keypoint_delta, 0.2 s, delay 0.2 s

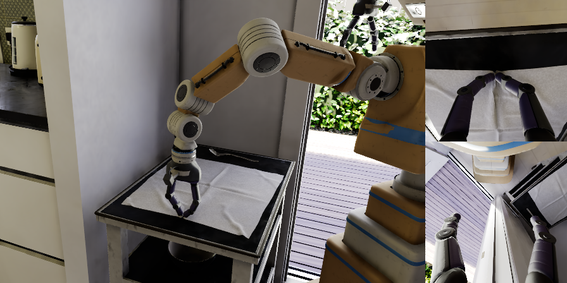R 481 72 1172, 0 100 0, -91 0 -42, 126, tips 0 -74 146, 0 74 147. L -55 485 794, 0 100 0, -93 0 36, 0, tips 0 6 146, 0 -10 147. Camera 1182, 2 34 94, 100 -5 0

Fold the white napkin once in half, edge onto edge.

R499500500 L498492495500500501500500501t500487494i500520491
